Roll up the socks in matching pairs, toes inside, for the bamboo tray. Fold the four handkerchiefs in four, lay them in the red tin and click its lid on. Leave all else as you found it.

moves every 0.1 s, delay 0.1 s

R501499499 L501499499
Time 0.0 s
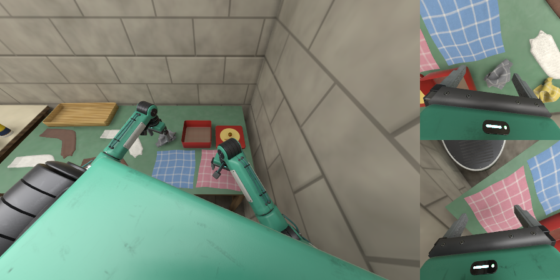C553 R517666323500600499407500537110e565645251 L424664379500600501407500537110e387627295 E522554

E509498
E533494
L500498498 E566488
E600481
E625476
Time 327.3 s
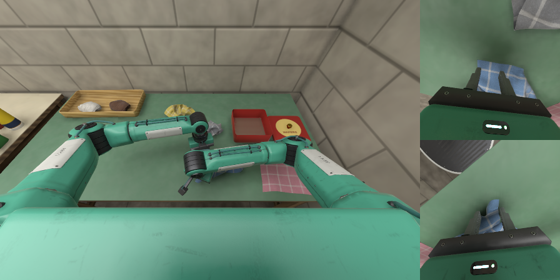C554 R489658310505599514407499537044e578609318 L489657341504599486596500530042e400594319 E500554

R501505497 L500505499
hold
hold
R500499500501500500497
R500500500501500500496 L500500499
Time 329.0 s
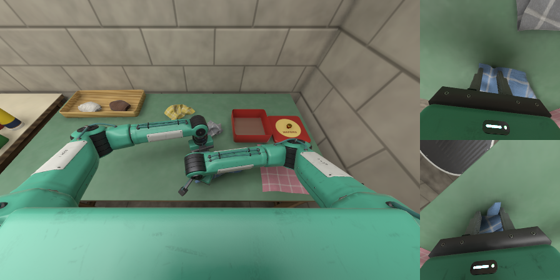C554 R490662310506599512408500540043e578611317 L489661341505599487595499531032e400596319 E500554

R495501502
R495501502501500501490 L499502499499500500495
R495501502500500501490
R495502502500500501490 L499503499500499501495
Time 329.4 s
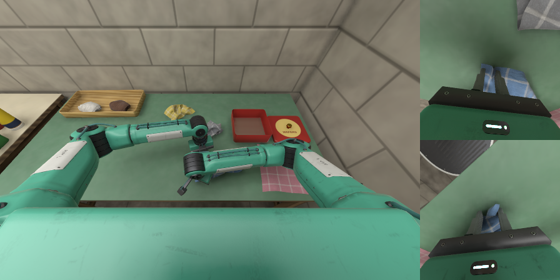C554 R489662310506599512408500540033e577611317 L489661341505599487595499531023e399596319 E500554

R496502502501500501490
R495501502501500501490 L499502499500500500494
R495502502501500500494
R495501502501500500492 L499503499500500500494
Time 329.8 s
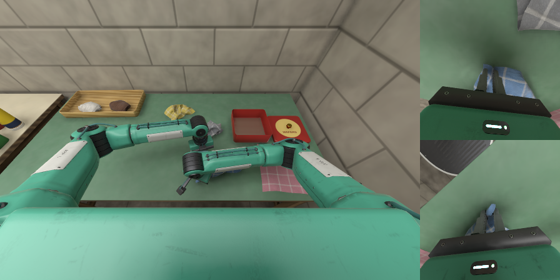C554 R487662311505599512408500540016e576611318 L489661341505599487595500532013e400596319 E500554

R496501502500500501494 L499503499500500500494
R498502501500500501495
hold
L499502499
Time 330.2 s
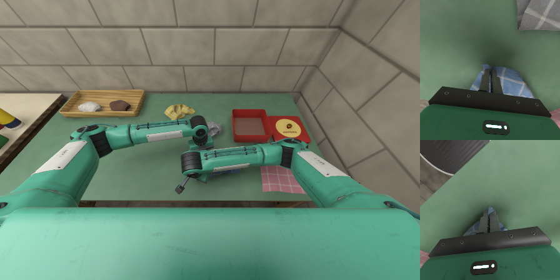C554 R486662311505599512408500540003e575611318 L490661341505599487595499531005e400596319 E500554

hold
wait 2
R500498499 L499498500
R500493498 L498494501
R500488497 L497488503500500501495
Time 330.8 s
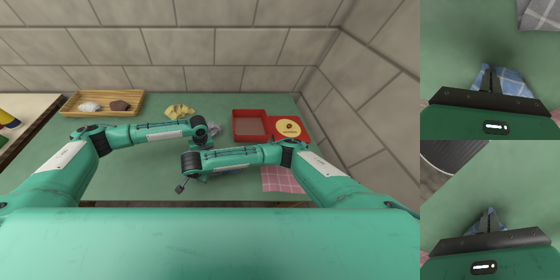C554 R486661311505599513408500540003e575611317 L489660341505599487595500532003e400596318 E500554

R500484496 L497483504
R501482496 L498481505
R500480496e498484511 L497480506
R499479495500498500500e496476516 L496480507499502500500
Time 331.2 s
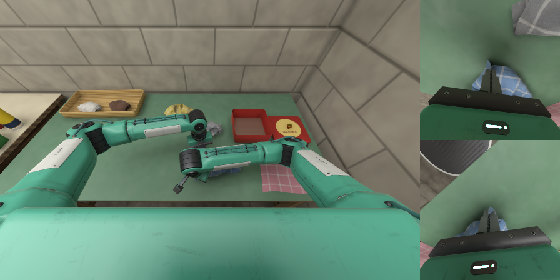C554 R486655310505599513408499540003e575610318 L488654343504599487595500531002e399593320 E500554

R498479495500495500500e495477515 L494479508499504500500
R496477493499491500500e494476515 L493477509500507500500
R493475493498488500500e492471516 L492475509500509500500
R491473493497485500500e491472515 L490473510500511501500
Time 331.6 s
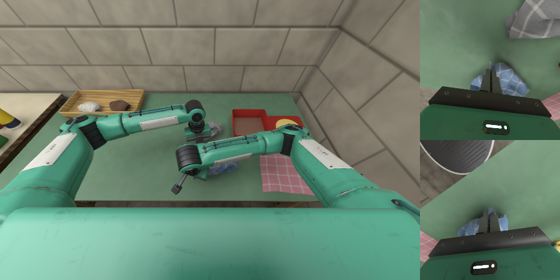C554 R485647308504599513406500533003e573600325 L486646346504599486597500526002e397588321 E500554

R490473493497484500500e491479511 L489472510500512500500
R490472493497484501500e490483508 L488472510500512500500
R489471493497486501500e489475510 L488471510500511500500
R489471493498490500500e487468512 L488472508500508500500
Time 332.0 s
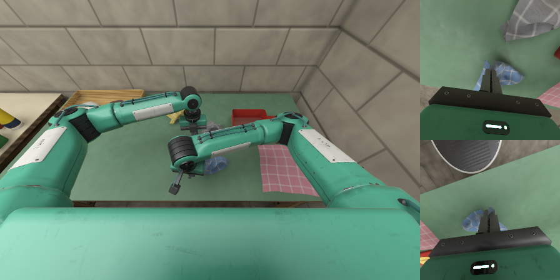C554 R481634305501600509400500509003e568590330 L480633351501599486600500508002e395580323 E500554

R488470494499493500500e485470510 L487471507500505500500
R486470495500496500500e483473508 L485469504
R484468495e481465509 L484467503
R481465496e478466507 L481465503
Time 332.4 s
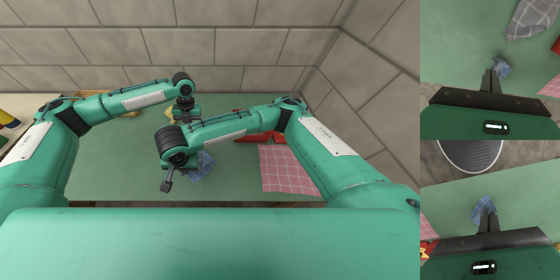C554 R475622303500600508400500500003e561578334 L474621354500599485600500501002e392574323 E500554

R479463496499500500500e477471504 L480463503
R479465495e479465503 L480465503
R481467496e481464502 L481467503e488476496
R485474496e485476500 L484474503501500501500e488473496
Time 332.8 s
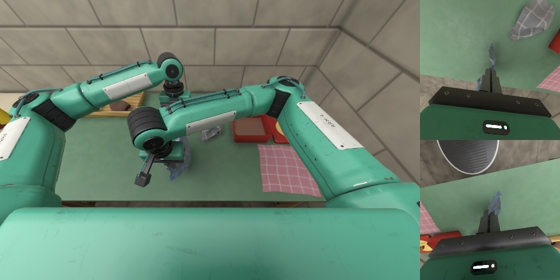C554 R466607302500600507400500500003e551563336 L466606355500599485600500501002e386566321 E500554

R489481496 L489480503e492481497
R495490496 L495489502e497490499
Le500498500
R501499497
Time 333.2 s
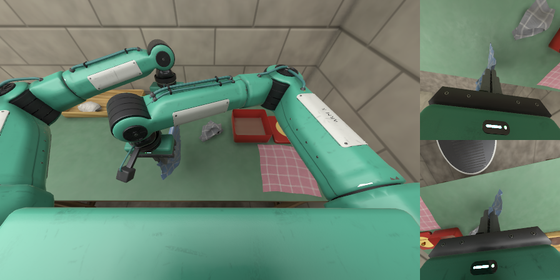C554 R462600302500600508400500500003e546554336 L462599355500599485600501501002e382558319 E500554

hold
hold
hold
hold
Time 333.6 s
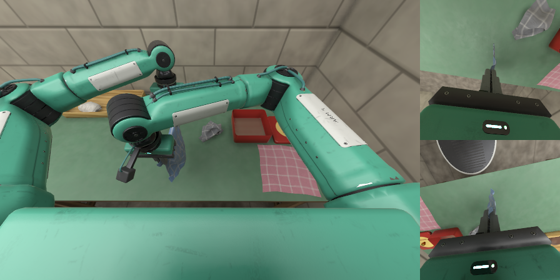C554 R462601302500600508400500500003e546555336 L461600355499599485600501501002e382559319 E500554

hold
hold
hold
hold
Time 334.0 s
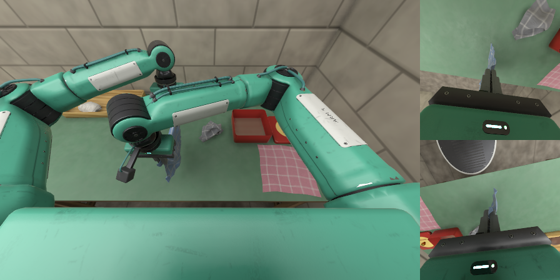C554 R462601302500600508400500500003e546555336 L461600355499599485600501501002e382559319 E500554

hold
hold
hold
hold
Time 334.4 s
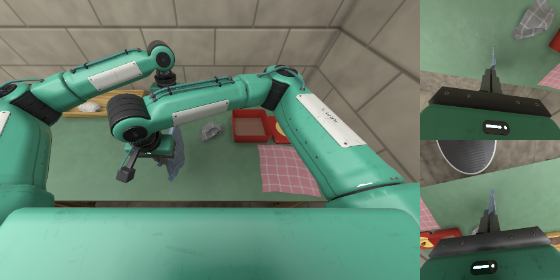C554 R462601302500600508400500500003e546555336 L461600355499599485600501501002e382559319 E500554

hold
hold
hold
hold
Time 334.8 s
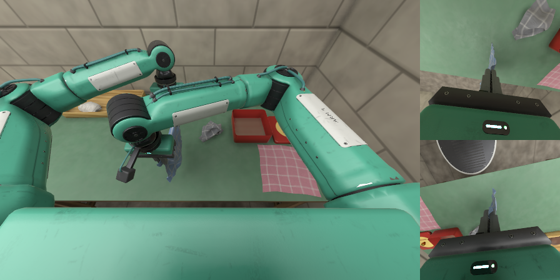C554 R462601302500600508400500500003e546555336 L461600355499599485600501501002e382559319 E500554

hold
hold
hold
hold
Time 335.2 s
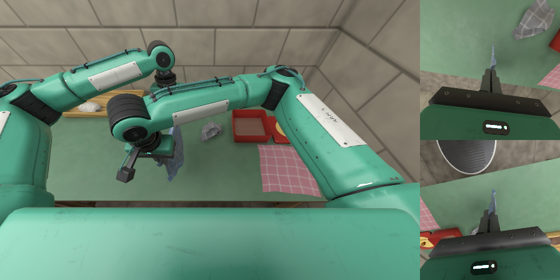C554 R462601302500600508400500500003e546555336 L461600355499599485600501501002e382559319 E500554

hold
hold
hold
hold
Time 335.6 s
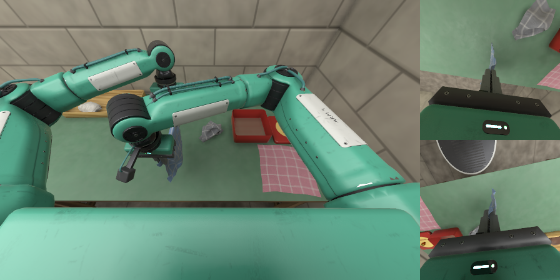C554 R462601302500600508400500500003e546555336 L461600355499599485600501501002e382559319 E500554

hold
hold
hold
hold
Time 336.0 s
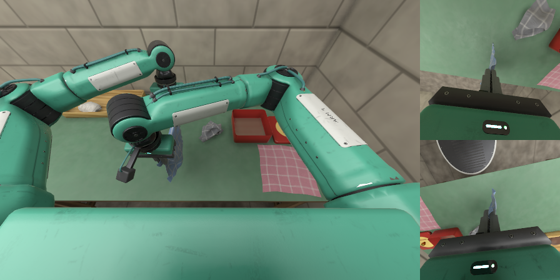C554 R462601302500600508400500500003e546555336 L461600355499599485600501501002e382559319 E500554

hold
R502502496 L502501501
R503510496 L503508501
R504518496 L505517500502500500500
R506524496499499501500 L506523500503500499500
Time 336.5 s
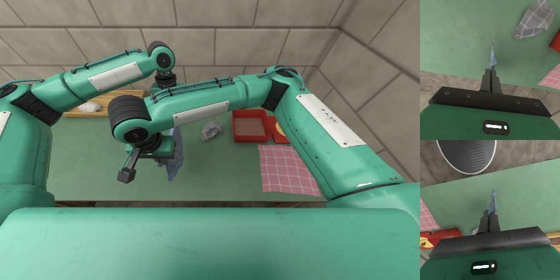C554 R462602302500600508400500500003e546556336 L462601355499599485600501501002e382559319 E500554

R508525495 L508524500
R511521496 L511521500
R514516496 L515515501
R519513496 L519512501
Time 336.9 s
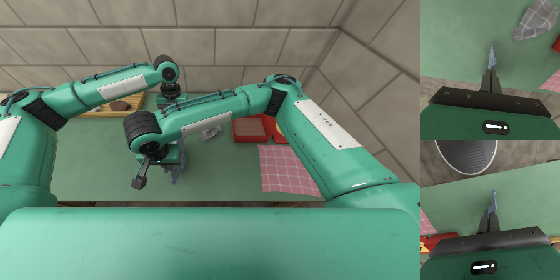C554 R465611302499600507400499499003e550561336 L464610354500599486600500501002e383564319 E500554

R522511497 L522511501
R524510497 L524510501
R525510496 L525510502e518502510
R524510496 L524510502e520504510
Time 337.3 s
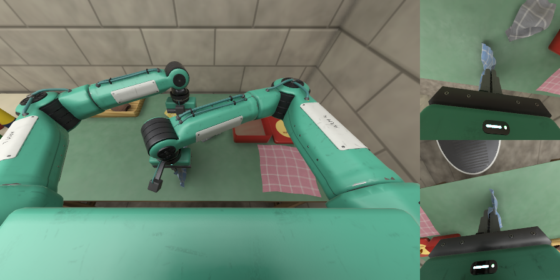C554 R473616302499600507400499499003e557564336 L472615354500599486600500500002e389567323 E500554

R523511497 L523510501e520506509
R522513497 L521512501
R520514496 L520513501
R520516496 L521515501
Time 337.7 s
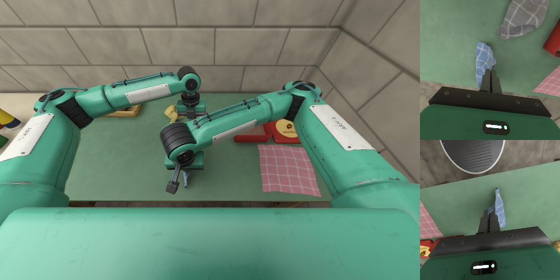C554 R481620302499600507400499499003e566566336 L481619355500599486600500500002e396568326 E500554

R521517497 L521517502
R522518496 L521518502
R521519496 L521518501
R521520496e521508494 L521519501
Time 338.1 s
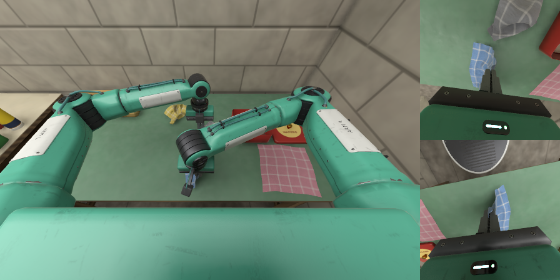C554 R489626302499600507400499499003e575570335 L488625355500599486600500501002e404572329 E500554

R520519496 L520519502
R519519496 L519518501
R519519496 L518518501
R517517496 L517517502
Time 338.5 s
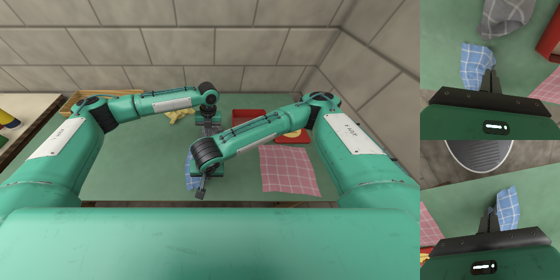C554 R496634302499600507400499499003e583573333 L497633355500599486600500500002e411576330 E500554

R516516496 L515515502
R514514496 L513514501
R512512496 L511512501
R509510496 L509509501
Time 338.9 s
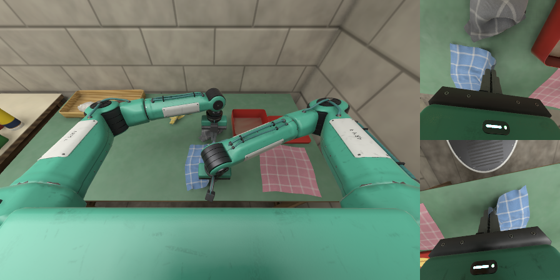C554 R504641302499600507400499499003e590576330 L504640355500599486600500501002e417580330 E500554

R507508496 L507506502
L504504501
hold
hold
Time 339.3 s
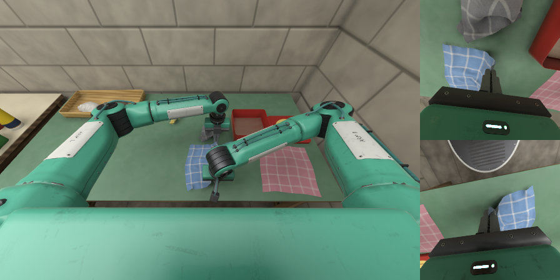C554 R506644302499600507400499499003e593578329 L506643355500599486600500501002e420582331 E500554

hold
R497501496 L495501501
R493502496499500499500 L491501501
R488502497 L486502500e487497498
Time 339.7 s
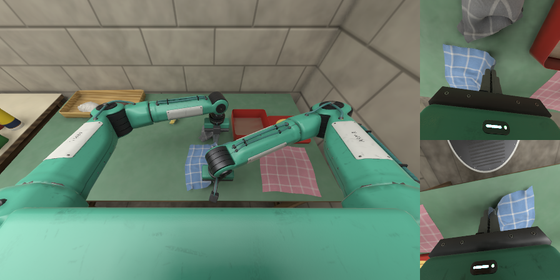C554 R505645302499600507400499499003e593578329 L505643355500599486600500501002e419582330 E500554

R485502497 L483502500
R484503497 L483503500
R485504497 L484504499
R486505497e484504502 L484505500
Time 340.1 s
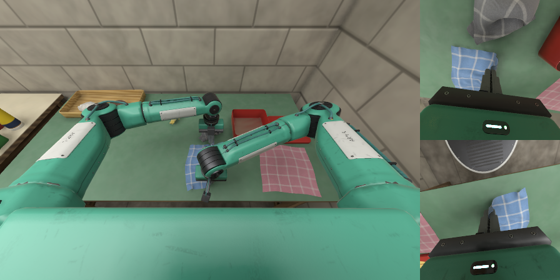C554 R500646302500600507400500499003e587580330 L499644355500599486600500501002e414581329 E500554

R486506497e484503502 L485505500
R486507497 L486507500
R486509497 L486508500
R488510497 L487509500
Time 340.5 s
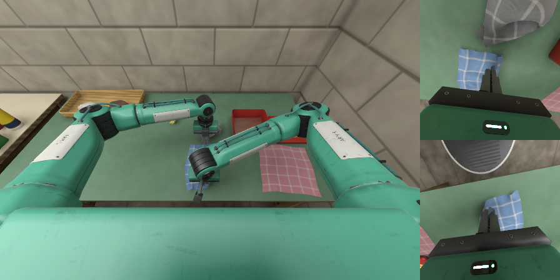C554 R494648302500600507400500499003e580581332 L493647354500599486600500501002e408582327 E500554

R489510497 L489509501
R491511497 L490510501
R493512497 L492511500
R494512497 L493513500
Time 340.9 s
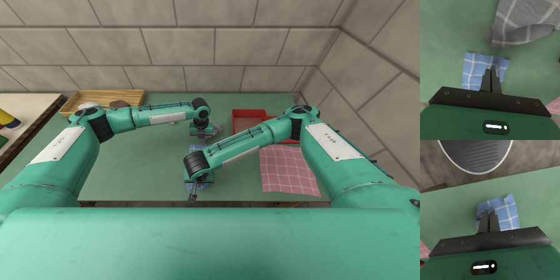C554 R489653302500600507400500499003e575584331 L488651355500599486600500501002e404583326 E500554

R495512497 L494512501
R496510497 L495510501
R497508497 L496508500
R498505497
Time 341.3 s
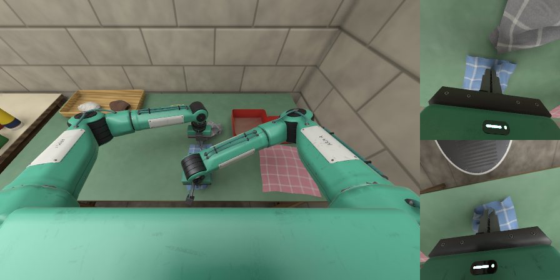C554 R487657302500600507400500499003e573587330 L486656355500599486600500501002e403585324 E500554

hold
hold
hold
R501504497 L501504500
R500507497499500499500 L500507500
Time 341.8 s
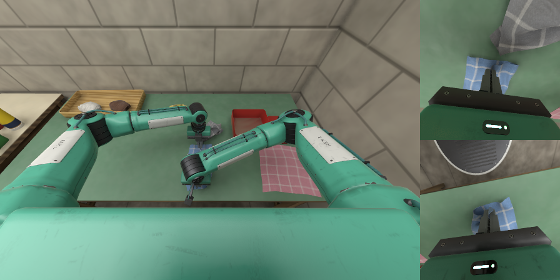C554 R486658302500600507400500499003e572588330 L485656355500599486600500501002e402586324 E500554

R500508497 L499508500
R499508497500500500507 L499507500501499500510
R498505497 L498504500501499500507
R498502498500500500510 L498502499501500500507
